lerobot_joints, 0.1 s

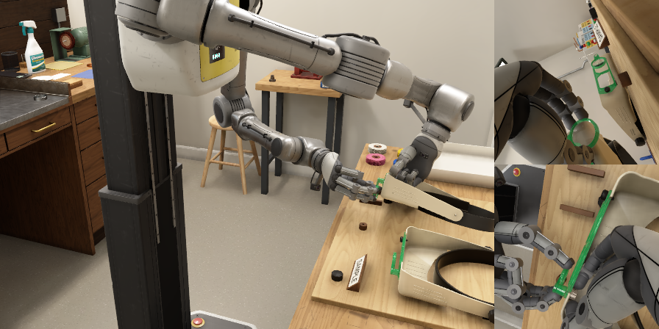R joints 77 -2 -88 53 96 -102 2, 512 40 973, -45 -82 -35, -3 41 -91, 7, tips 17 34 123, 19 67 124, 7 48 74, -11 44 66. L joints -13 20 -43 116 23 -2 -94, 480 42 950, 99 -11 -13, 9 98 -20, 29, tips 15 -27 134, 27 -72 135, 8 -71 135, -11 -47 60. Torso joints 880. Base. Camera 571 -1009 1466, -33 85 -40, 93 36 0
{"right_j1.pos": 77.5, "right_j2.pos": -2.4, "right_j3.pos": -88.2, "right_j4.pos": 52.9, "right_j5.pos": 96.2, "right_j6.pos": -102.2, "right_j7.pos": 1.5, "right_grip.pos": 7, "right_thumb_x.pos": 16.9, "right_thumb_y.pos": 34.1, "right_thumb_z.pos": 122.7, "right_index_x.pos": 18.5, "right_index_y.pos": 67.1, "right_index_z.pos": 123.6, "right_middle_x.pos": 6.7, "right_middle_y.pos": 47.5, "right_middle_z.pos": 74.3, "right_ring_x.pos": -10.6, "right_ring_y.pos": 44.3, "right_ring_z.pos": 65.8, "left_j1.pos": -13.5, "left_j2.pos": 20.0, "left_j3.pos": -42.6, "left_j4.pos": 116.0, "left_j5.pos": 23.5, "left_j6.pos": -1.5, "left_j7.pos": -94.3, "left_grip.pos": 28, "left_thumb_x.pos": 14.7, "left_thumb_y.pos": -26.9, "left_thumb_z.pos": 133.6, "left_index_x.pos": 27.0, "left_index_y.pos": -72.4, "left_index_z.pos": 134.7, "left_middle_x.pos": 7.9, "left_middle_y.pos": -70.8, "left_middle_z.pos": 135.0, "left_ring_x.pos": -10.7, "left_ring_y.pos": -46.9, "left_ring_z.pos": 60.2, "t1.pos": 879.9, "forward.pos": 0.0, "left.pos": 0.0, "turn_left.pos": 0.0}

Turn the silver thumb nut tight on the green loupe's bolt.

{"right_j1.pos": 77.5, "right_j2.pos": -2.3, "right_j3.pos": -88.2, "right_j4.pos": 53.0, "right_j5.pos": 96.2, "right_j6.pos": -102.2, "right_j7.pos": 1.6, "right_grip.pos": 2, "right_thumb_x.pos": 17.9, "right_thumb_y.pos": 38.6, "right_thumb_z.pos": 122.2, "right_index_x.pos": 18.5, "right_index_y.pos": 63.6, "right_index_z.pos": 123.7, "right_middle_x.pos": 6.6, "right_middle_y.pos": 46.5, "right_middle_z.pos": 80.3, "right_ring_x.pos": -10.6, "right_ring_y.pos": 43.3, "right_ring_z.pos": 71.8, "left_j1.pos": -10.5, "left_j2.pos": 21.0, "left_j3.pos": -47.7, "left_j4.pos": 109.8, "left_j5.pos": 33.7, "left_j6.pos": 20.3, "left_j7.pos": -85.2, "left_grip.pos": 13, "left_thumb_x.pos": 11.7, "left_thumb_y.pos": -68.9, "left_thumb_z.pos": 115.6, "left_index_x.pos": 22.4, "left_index_y.pos": -49.7, "left_index_z.pos": 126.2, "left_middle_x.pos": 6.3, "left_middle_y.pos": -52.9, "left_middle_z.pos": 127.1, "left_ring_x.pos": -10.7, "left_ring_y.pos": -46.9, "left_ring_z.pos": 60.2, "t1.pos": 880.1, "forward.pos": 0.0, "left.pos": 0.0, "turn_left.pos": 0.0}
